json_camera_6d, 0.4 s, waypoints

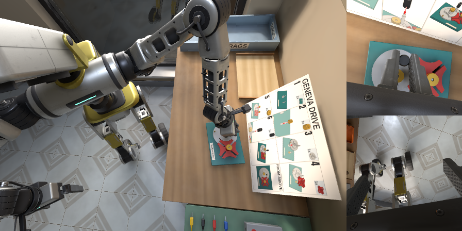R -373 276 568, 10 39 92, -90 42 -8, 110. L 265 53 708, 61 31 73, -2 93 -38, 15. Base. Camera 824, -10 -39 -92
{"right": {"position": [-0.373, 0.276, 0.568], "rotation": [0.420, 0.819, -0.391, -0.902, 0.424, -0.080], "gripper": 0.110}, "left": {"position": [0.265, 0.053, 0.708], "rotation": [0.791, -0.215, -0.573, -0.020, 0.927, -0.376], "gripper": 0.015}, "base": [0.000, 0.000, 0.000]}

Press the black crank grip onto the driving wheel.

{"right": {"position": [-0.373, 0.276, 0.568], "rotation": [0.420, 0.819, -0.391, -0.902, 0.424, -0.080], "gripper": 0.110}, "left": {"position": [0.264, 0.060, 0.708], "rotation": [0.791, -0.234, -0.565, 0.000, 0.924, -0.382], "gripper": 0.000}, "base": [0.000, 0.000, 0.000]}
